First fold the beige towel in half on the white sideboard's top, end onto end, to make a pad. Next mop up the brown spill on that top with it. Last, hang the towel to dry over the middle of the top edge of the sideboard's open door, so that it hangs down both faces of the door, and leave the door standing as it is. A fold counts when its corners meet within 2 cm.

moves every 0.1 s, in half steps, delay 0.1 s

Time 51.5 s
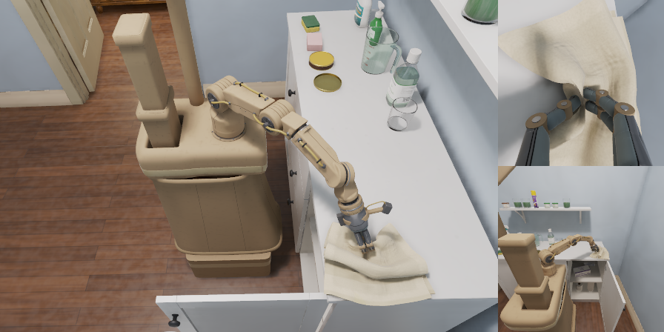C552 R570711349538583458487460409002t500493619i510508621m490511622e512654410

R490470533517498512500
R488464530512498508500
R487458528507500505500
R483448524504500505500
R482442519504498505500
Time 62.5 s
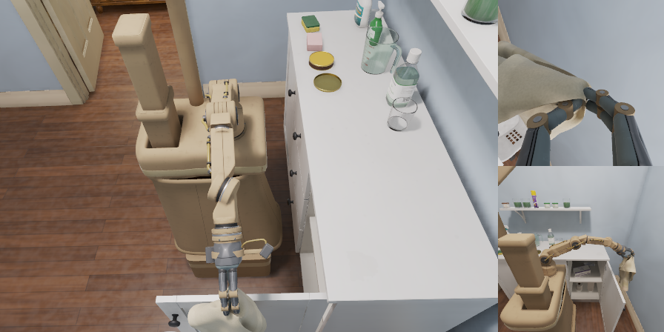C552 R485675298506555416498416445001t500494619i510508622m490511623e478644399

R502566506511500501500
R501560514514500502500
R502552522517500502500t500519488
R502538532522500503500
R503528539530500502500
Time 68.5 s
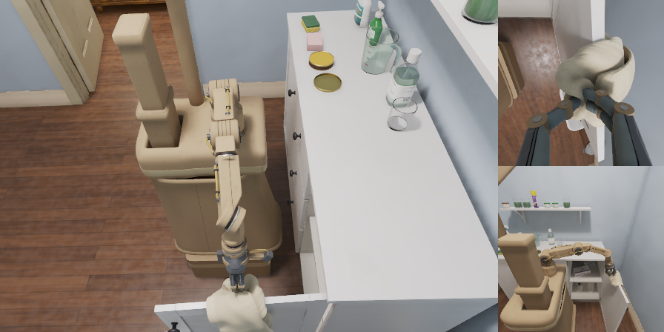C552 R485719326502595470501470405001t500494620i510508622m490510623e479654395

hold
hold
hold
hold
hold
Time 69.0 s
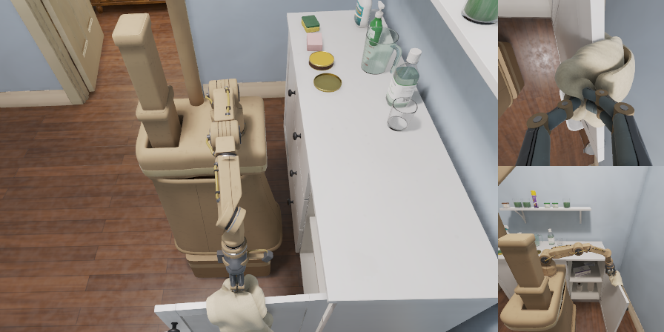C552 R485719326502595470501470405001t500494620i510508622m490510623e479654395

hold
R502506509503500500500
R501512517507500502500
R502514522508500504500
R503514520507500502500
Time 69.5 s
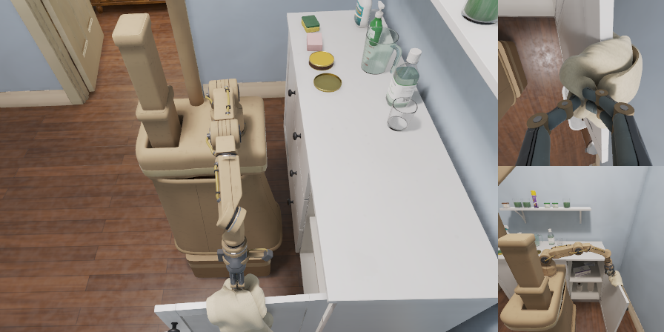C552 R485720328501596473501473404001t500494620i510508622m490510623e479654395

R502516519508500501500
R502518519508500501500
R502520516
R501522514504500502500
R502524512504500502500
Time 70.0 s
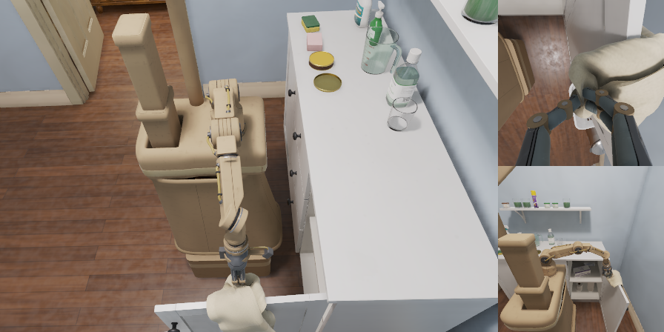C552 R485725333500598478501478402001t500493620i510508622m490510623e480653396

R503526510504500499500
R502526509
R501524504
R502524503501500502500
R501522502
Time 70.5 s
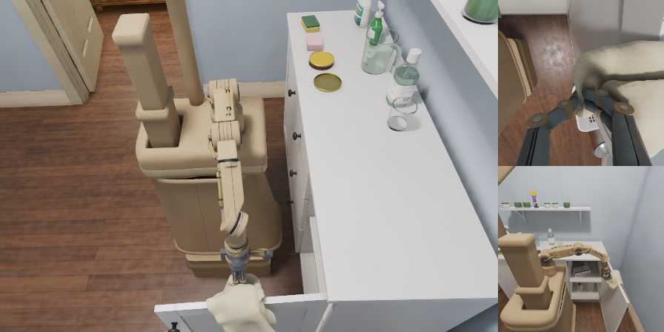C552 R485733335500598481501481402001t500493620i510508622m490510623e480656395

R501512502
hold
hold
hold
hold
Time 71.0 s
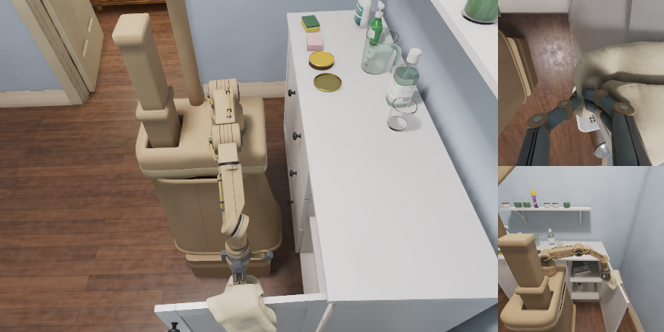C552 R485734336500598481501481402001t500493620i510508622m490510623e480657395

hold
hold
hold
hold
hold
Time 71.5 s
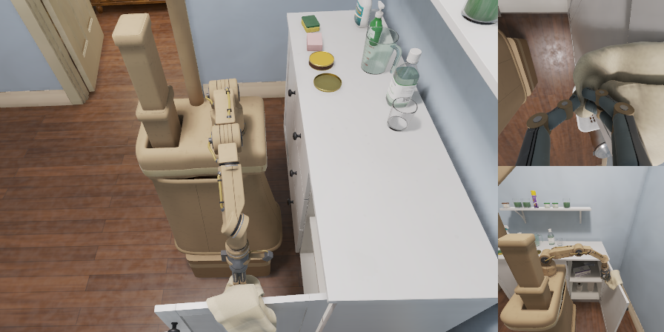C552 R485734336500598481501481402001t500493620i510508622m490510623e480657395

hold
hold
hold
hold
hold
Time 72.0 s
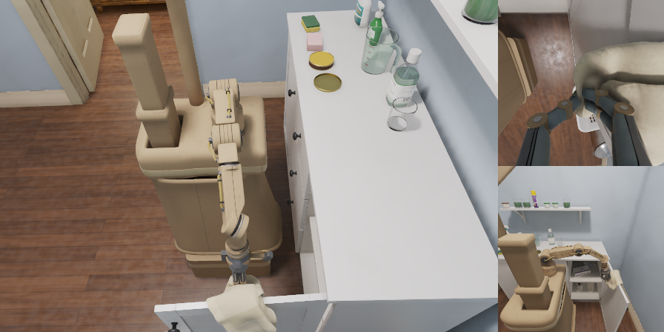C552 R485734336500598481501481402001t500493620i510508622m490510623e480657395

hold
R502482499
R503464498497500500500
R503456498
R502454499
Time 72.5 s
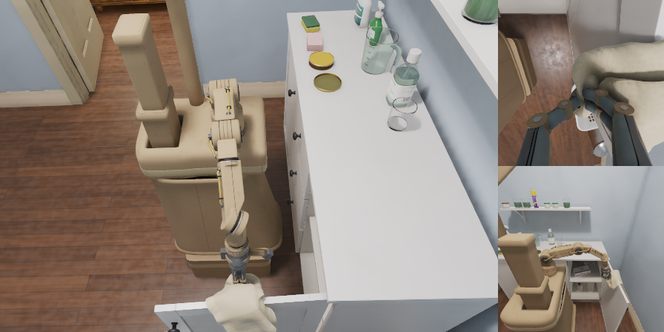C552 R485729335500598480501480402001t500493620i510508622m490510623e480654395

R502450496498500501500
R503448495497500500500
R505448496496500498500
R505448493494498499500
R508446491493496501500
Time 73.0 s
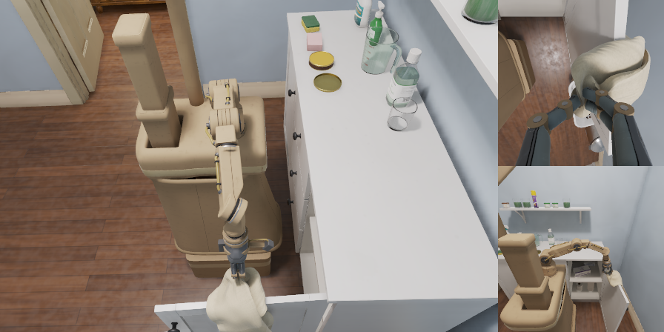C552 R485715334501597477501477403001t500493620i510508622m490510623e480647398

R510444490490496500500
R508440488490494500500
R510438487492494499500
R512436486492494499500
R513436484489492499500
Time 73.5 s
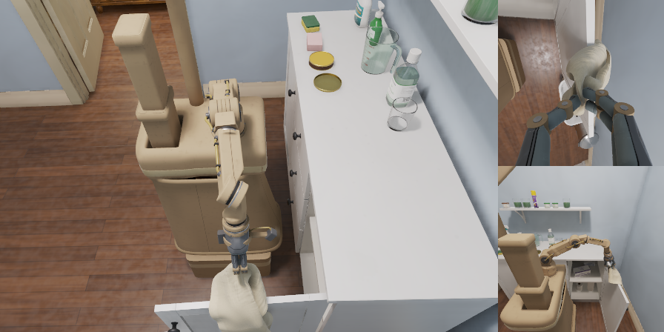C552 R487699330502595469506469405001t500494620i510508622m490510623e480641401

R516436485486488501500
R517438486484484505500
R520438487481480508500
R524440486478476507500
R526440485476474509500
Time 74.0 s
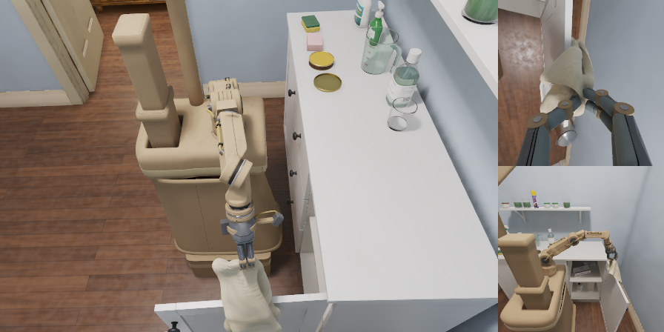C552 R492682326505589455521455413001t500494619i510508622m490510623e481637403

R523442484476474509500
R523448487476474509500
R523456490477474510500
R523462490479474512500
R524466491481474515500
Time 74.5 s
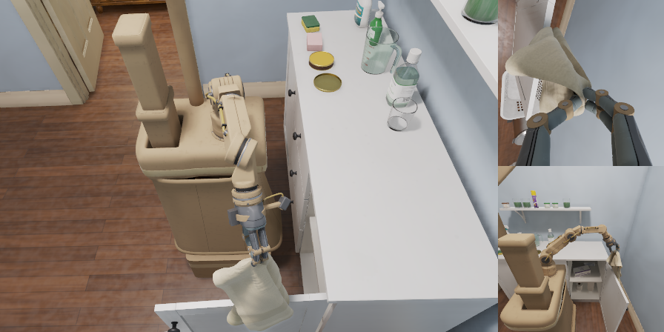C552 R498667322510579439545442432000t500494619i510508622m490510623e482631408

R525470493484472518500
R528474493488472520500
R529476492488472520500
R529480492488472520500
R528482496488472520500
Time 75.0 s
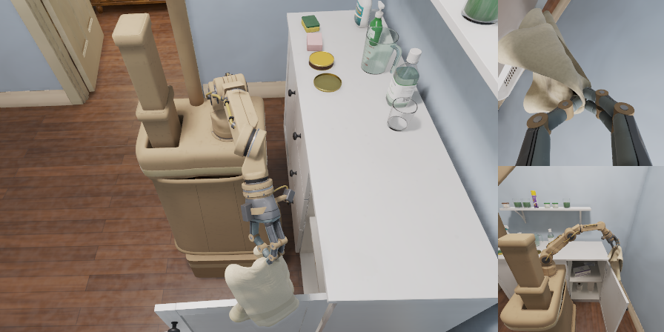C552 R505660319514572432570444456000t500495619i510508622m490510623e484630409

R526486497486472521500t500519489
R526486497485470520500
R525486496488472517500
R516490498493484511500
Ri500482491
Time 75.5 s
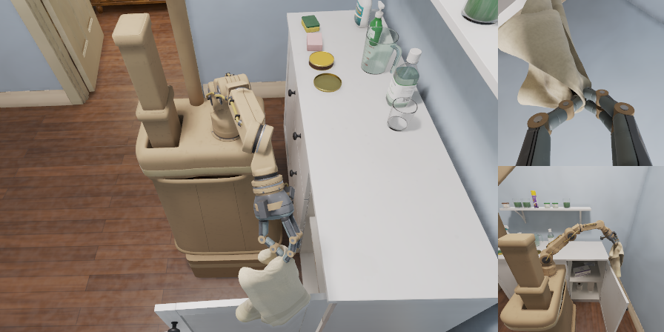C552 R511656318520567429587455481000t500495619i510508622m490510623e486631409

hold
hold
hold
Rm500480489
hold
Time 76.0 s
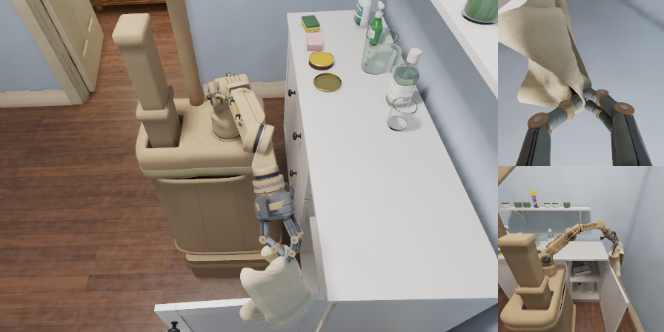C552 R511656318520567428588455482000t500495619i510508622m490510623e486631409

hold
hold
hold
hold
hold
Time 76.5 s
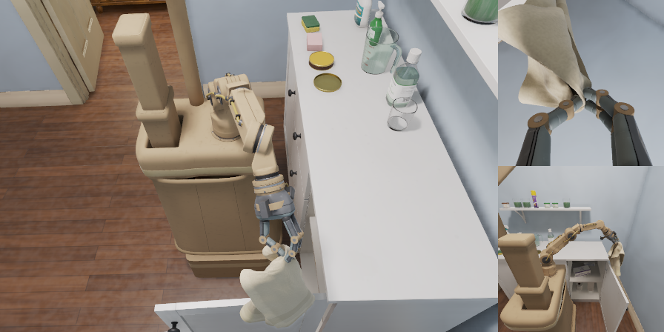C552 R511656318520567428588455482000t500495619i510509622m490510623e486631409

hold
hold
hold
hold
hold
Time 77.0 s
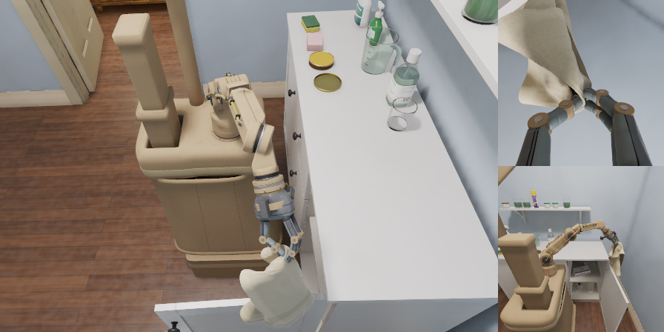C552 R511656318520567428588455482000t500495619i510508622m490510623e486631409

hold
hold
hold
hold
hold
